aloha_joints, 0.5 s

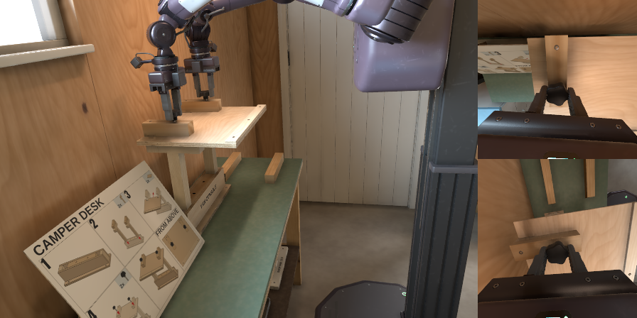R joints 112 9 -125 57 -76 35 49, 624 -130 385, 1 0 -100, -100 7 -1, 37. L joints 117 8 -133 62 -68 41 -44, 620 130 384, 0 1 -100, -11 -99 -1, 36. Torso joints 799. Base. Camera 165 986 609, 29 -88 -37, -96 -27 -9
[2.037, 0.139, -2.323, 1.082, -1.179, 0.708, -0.769, 0.33, 1.960, 0.160, -2.179, 0.993, -1.318, 0.607, 0.863, 0.34, 0.799, 0.000, 0.000, 0.000]

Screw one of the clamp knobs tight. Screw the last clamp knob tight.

[2.032, 0.137, -2.331, 1.074, -1.171, 0.717, -1.874, 0.31, 1.952, 0.149, -2.182, 0.971, -1.327, 0.609, 1.910, 0.31, 0.800, 0.000, 0.000, 0.000]
